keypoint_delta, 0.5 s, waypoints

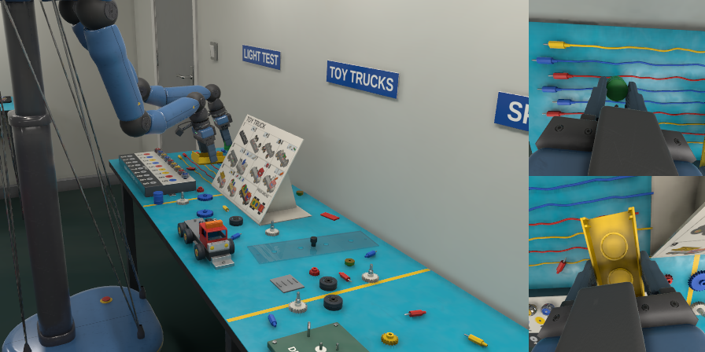R -207 571 1999, 19 97 14, 52 2 -86, 67. L -153 579 2266, 28 96 9, 30 0 -95, 32. Base. Camera 668, 0 31 95, 100 -1 0

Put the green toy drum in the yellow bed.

R460457386445498483488504555 L372454519444509521458509458 B500500500
